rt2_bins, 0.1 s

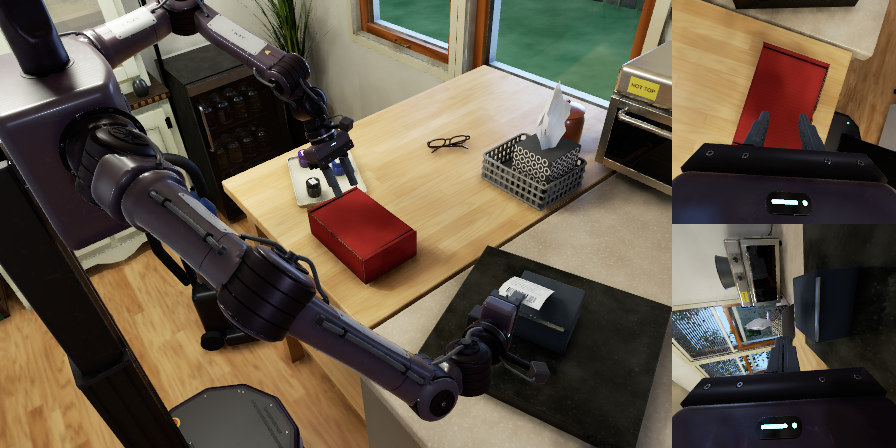R 566 -557 171, 91 33 -24, -23 -8 -97, 0. L 528 -78 175, 10 -41 -91, -97 -23 0, 42. Base. Camera 28 -921 887, 37 67 -64, 83 -55 -10

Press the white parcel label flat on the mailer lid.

0 126 146 127 128 128 125 255 130 127 127 128 128 137 199 128 128 128
